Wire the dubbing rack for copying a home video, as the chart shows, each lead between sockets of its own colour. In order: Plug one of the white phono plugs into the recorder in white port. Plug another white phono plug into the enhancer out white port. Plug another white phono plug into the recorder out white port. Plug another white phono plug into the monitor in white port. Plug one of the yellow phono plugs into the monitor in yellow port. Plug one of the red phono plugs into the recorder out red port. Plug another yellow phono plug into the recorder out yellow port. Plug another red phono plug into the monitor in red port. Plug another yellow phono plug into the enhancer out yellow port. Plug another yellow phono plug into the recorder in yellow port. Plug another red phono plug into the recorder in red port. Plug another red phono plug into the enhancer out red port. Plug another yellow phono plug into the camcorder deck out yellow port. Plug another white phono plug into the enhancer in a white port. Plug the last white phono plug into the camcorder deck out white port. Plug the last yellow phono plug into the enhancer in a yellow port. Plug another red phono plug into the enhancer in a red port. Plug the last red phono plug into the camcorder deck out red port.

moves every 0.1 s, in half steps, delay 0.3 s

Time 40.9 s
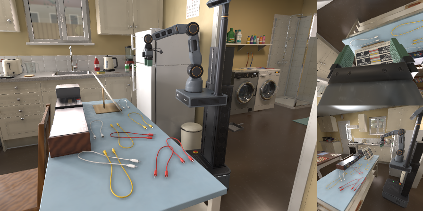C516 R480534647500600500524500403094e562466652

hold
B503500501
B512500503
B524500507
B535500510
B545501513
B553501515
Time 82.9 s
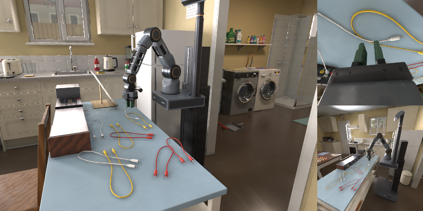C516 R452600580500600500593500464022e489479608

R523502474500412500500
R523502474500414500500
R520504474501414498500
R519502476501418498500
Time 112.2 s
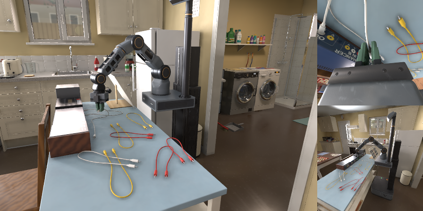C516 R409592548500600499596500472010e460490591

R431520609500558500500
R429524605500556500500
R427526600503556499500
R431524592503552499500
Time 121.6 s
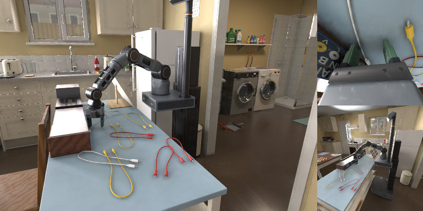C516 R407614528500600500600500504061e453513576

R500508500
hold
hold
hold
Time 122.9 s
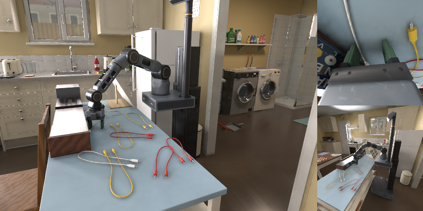C516 R407616528500600500600500504055e453514576

R500502500500502500497
hold
R500502500500500500497
hold
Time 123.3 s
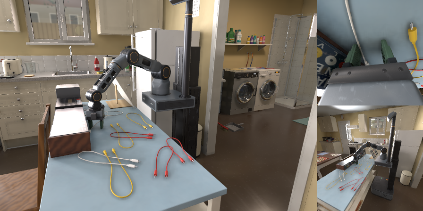C516 R407616528500600500600500504049e453514576

R500502500500500500497
hold
R500502500500500500497
hold
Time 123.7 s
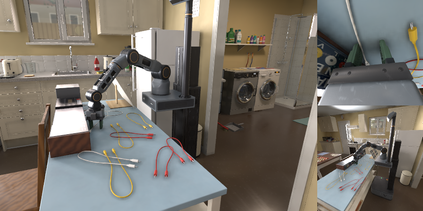C516 R407616528500600500600500503043e453514576

R500502500500500500497
hold
R500502500500500500497
hold
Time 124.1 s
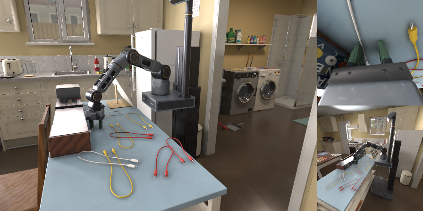C516 R407616528500600500600500503037e453514576

R500502500500500500497
hold
R500502500500500500497
hold
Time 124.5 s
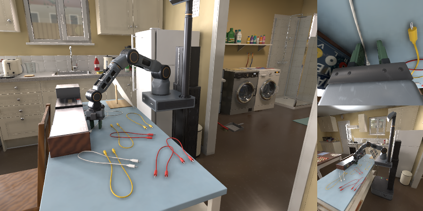C516 R407616528500600500600500503031e453514576

R500502500500500500497
hold
R500502500500500500497
hold
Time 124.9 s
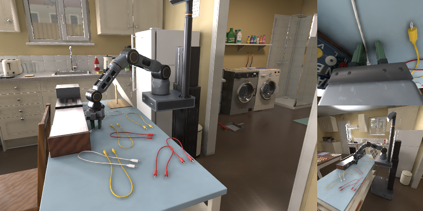C516 R407616528500600500600500503025e453514576

R500502500500500500497
hold
R500502500500500500497
hold
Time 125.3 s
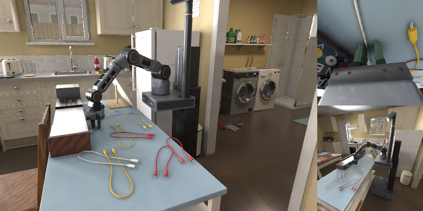C516 R407616528500600500600500503019e453514576

R498502499500500500497
hold
R498502499500500500497
hold
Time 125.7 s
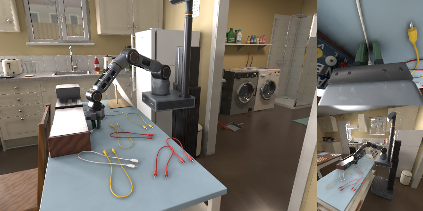C516 R407616528500600500600500503013e453514576

R500502500499500502497
hold
R500502500500500500497
hold
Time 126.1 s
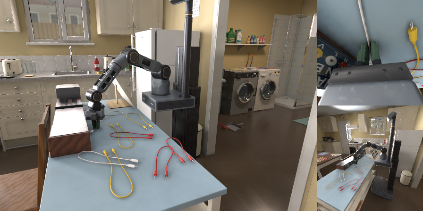C516 R407616528500600500600500503004e453514576

hold
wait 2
R499476502500496500508
R503456508500490500500
R511466526500474500500
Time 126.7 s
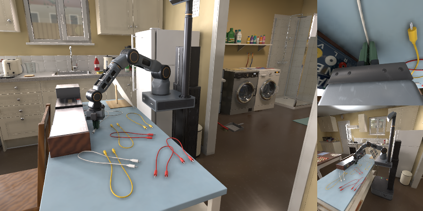C516 R407616528500600500600500503003e453514576

R518494543500458500500
R520510547500454500500
R522514539500462500500
R516516522501480498500
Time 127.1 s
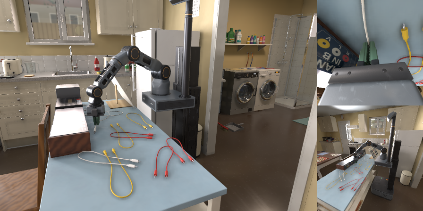C516 R409611532500600500598500518004e455506579

R505516507503494499500
R500514500
R500510500
R500506500
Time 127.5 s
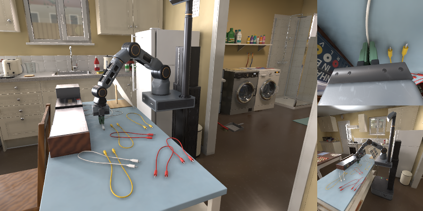C516 R413614539500600500592500539004e455504581

R498506499
hold
R500502500
hold
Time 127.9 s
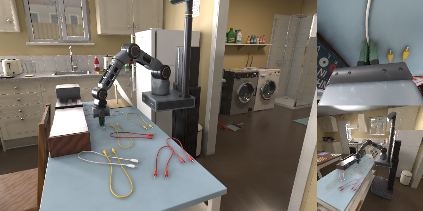C516 R412616539500600500592500539004e454506580

hold
R500500500498500499518
hold
hold
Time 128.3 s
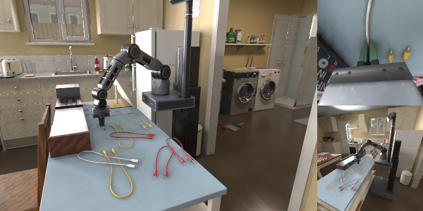C516 R412616539500600500592500539004e454506580

hold
hold
hold
hold
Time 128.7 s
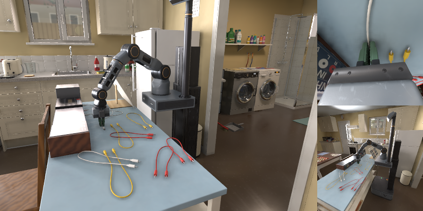C516 R412616539500600500592500539014e454506580

hold
R500470500
R501442498500498500500
R507426483494494499500
R514432465487490495500
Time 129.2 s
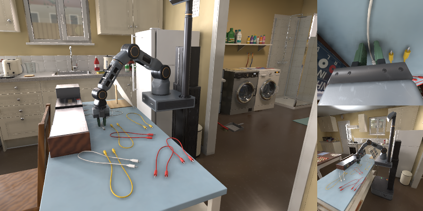C516 R412616539501600500592499539022e455504581

R516454452482486491500
R517482450482484491500
R512500464488488493500
R507502483493496496500
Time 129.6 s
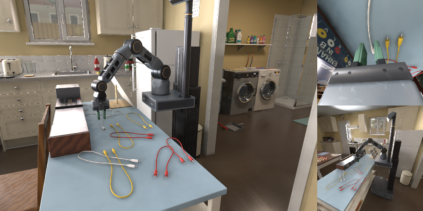C516 R414601533503600493590501544022e459497583

hold
R500498500
hold
R500500500500498500500
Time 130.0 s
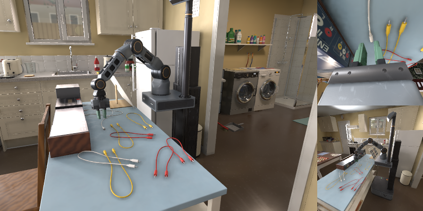C516 R417600527508599486587500550022e459498582

hold
hold
hold
R501526503
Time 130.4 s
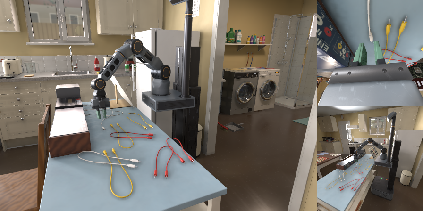C516 R417600527508599486586500550022e459498582

R501550507
R501558507
R500548504
R499536502
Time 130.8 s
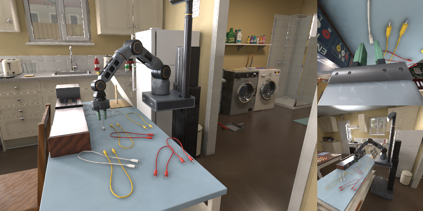C516 R417606528508599486586500550022e457501581

R500522500
R500512500500500500500
R500508500
R500506500
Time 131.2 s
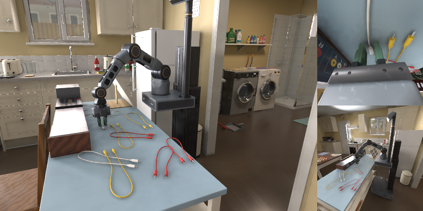C516 R417614528508599486586500550022e455506579

R500506500
R500506500
R500506500
hold
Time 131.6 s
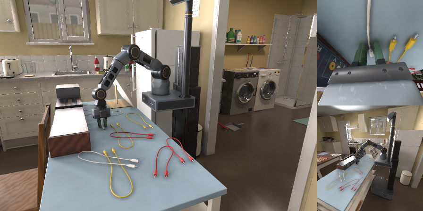C516 R417616528508599486586500550022e455507579

R500504500500500500478
hold
hold
hold
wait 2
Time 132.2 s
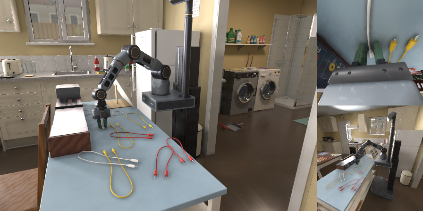C516 R417616528508599486586500550017e455507579

hold
hold
R500476500
R499448502
R493432512500506500500
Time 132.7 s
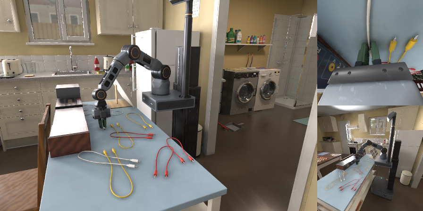C516 R417616528508599486586500550010e455507579

R487436529500514500500
R469458563501532498500
R454478596501550498500
R447492612500558500500
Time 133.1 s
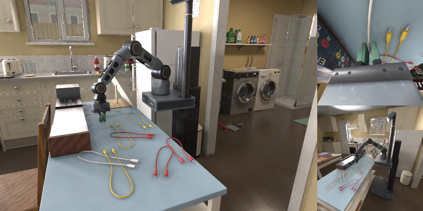C516 R415603531507599485589500546010e457498583

R447496614500560500500
R447498614500560500500
R447498614500558500500
R448498615502558501500
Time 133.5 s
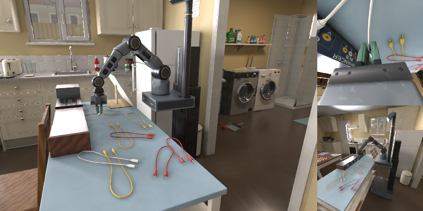C516 R403600557500599483600500501010e454492596

R446498616502560501500
R447500614502560501500
R446500616500560500500
R444498615500558500500
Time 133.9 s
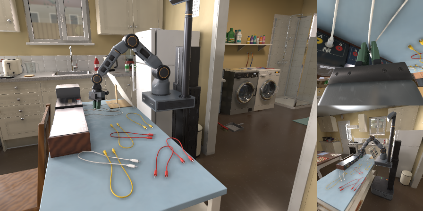C516 R393600578494599484593500463010e451489608

R441498611502558501500
R440500606502556501500
R442500594500552500500
R449500575500542500500
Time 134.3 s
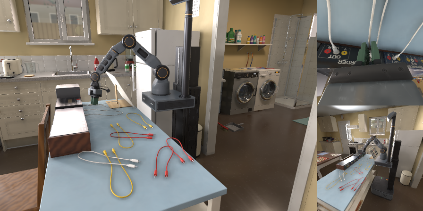C516 R379599606487599489564500423010e446491619

R462500550502528501500
R479500523502514501500
R491500509
R496500503500502500500
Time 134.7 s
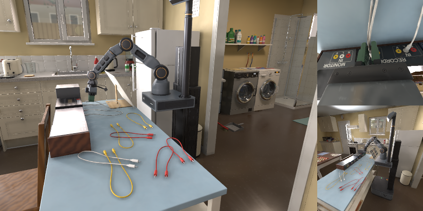C516 R369599620485599493540500408010e442495626

hold
hold
hold
hold
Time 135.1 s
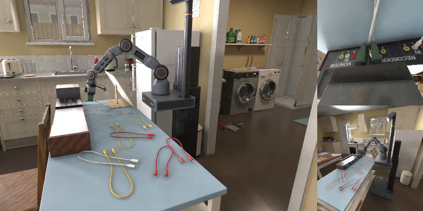C516 R368599621485599493539500408010e441496627

R489500530
R475500561
R466500577
R464502581
R465512574
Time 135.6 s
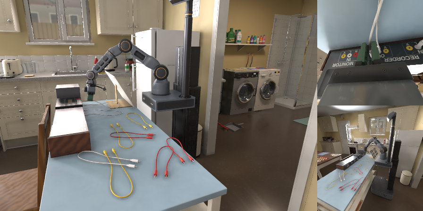C516 R366599627485599493539500408010e440498630

R469524563
R481530535
R492530511502500501500
R498520499
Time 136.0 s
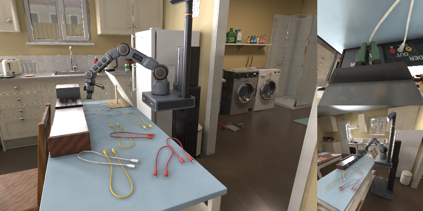C516 R358603644485599493539499408010e436506637

R499508497
hold
hold
R500500500
